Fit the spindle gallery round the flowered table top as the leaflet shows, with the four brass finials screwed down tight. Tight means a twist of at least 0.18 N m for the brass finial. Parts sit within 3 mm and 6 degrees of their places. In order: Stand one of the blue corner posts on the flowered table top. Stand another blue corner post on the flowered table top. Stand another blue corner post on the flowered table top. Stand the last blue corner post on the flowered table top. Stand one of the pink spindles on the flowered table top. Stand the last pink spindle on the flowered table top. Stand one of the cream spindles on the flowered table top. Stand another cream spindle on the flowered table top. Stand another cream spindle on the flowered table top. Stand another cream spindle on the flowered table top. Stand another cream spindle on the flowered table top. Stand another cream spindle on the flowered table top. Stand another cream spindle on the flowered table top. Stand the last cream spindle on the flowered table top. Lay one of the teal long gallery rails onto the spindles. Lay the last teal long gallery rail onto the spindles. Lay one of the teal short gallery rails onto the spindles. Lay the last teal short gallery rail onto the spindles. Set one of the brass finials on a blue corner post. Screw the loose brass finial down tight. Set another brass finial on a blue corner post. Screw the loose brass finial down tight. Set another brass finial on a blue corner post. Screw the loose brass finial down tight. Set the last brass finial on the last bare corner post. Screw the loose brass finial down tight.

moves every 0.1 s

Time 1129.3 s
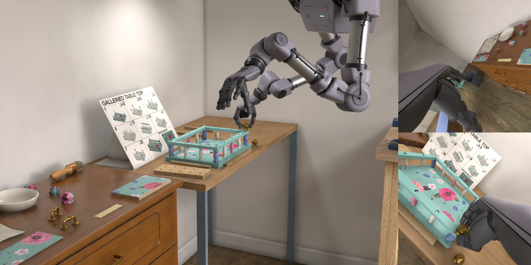C513 R549625806501600501402500520028t515526624i522569625m505568625r489540566l473537559e649551810 L526573633496593465577526559096t515512623i526395624m505394625r484394622l460398603e621570659

R500499500499447500500
R500499501499447500500
R500499501499448500500
R500499501499447500500
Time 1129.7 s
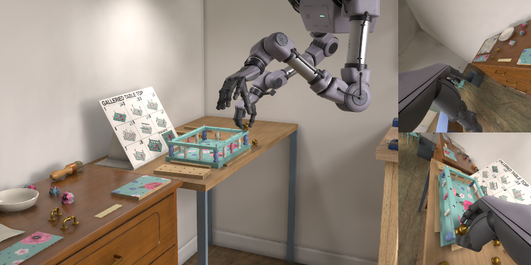C513 R549625806500600501414500449028t515526624i522569625m505568625r489540566l473537559e640539836 L526573633496593465577526559096t515512623i526395624m505394625r484394622l460398603e621570659

R500499501499448499500l500500501
R500499500499449499500
R500499500499449499500
R500499500499447499500
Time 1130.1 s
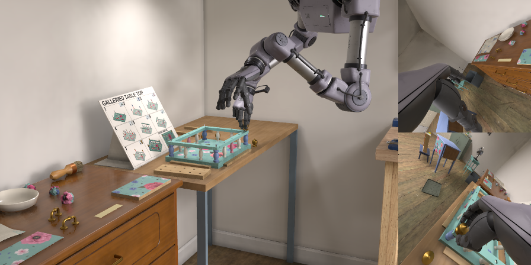C513 R549625806499600501469501405028t515526624i522569625m505568625r489540566l473537560e620531852 L526573633496593465577526559096t515512623i526395624m505394625r484394622l460398603e621570659

R499499500499446499500
R500499500499446498500
R500499499499447498500
R500499500500447498500
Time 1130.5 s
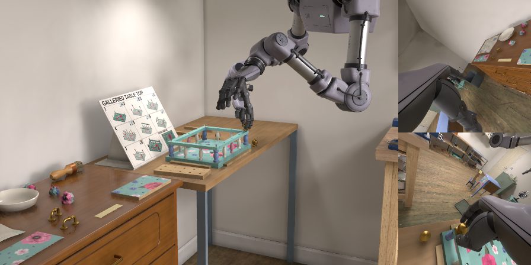C513 R549625806499600500542500409028t515526624i522569625m505568625r489540566l473537560e609542846 L526573633496593464577526559096t515512623i526395624m505394625r484394622l460398603e621570659

R499499500500452499500
R499500500501462499500
R500499500501475498500
R500499500501489498500
